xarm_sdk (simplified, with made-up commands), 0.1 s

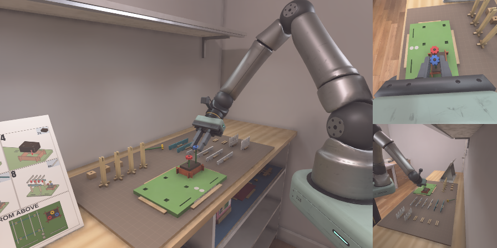R 370 -276 910, 57 52 -64, 67 -74 0, 21. Base. Camera 521 447 1202, -15 -95 -27, -99 15 0
arm.set_servo_cartesian([369.7, -275.8, 910.3, 179.8, -50.3, 42.5])
arm.set_gripper_position(161)
base.move(0.0, 0.0, 0.0)

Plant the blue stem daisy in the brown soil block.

arm.set_servo_cartesian([369.8, -275.8, 910.5, 179.7, -50.2, 42.5])
arm.set_gripper_position(209)
base.move(0.1, 0.2, 0.0)
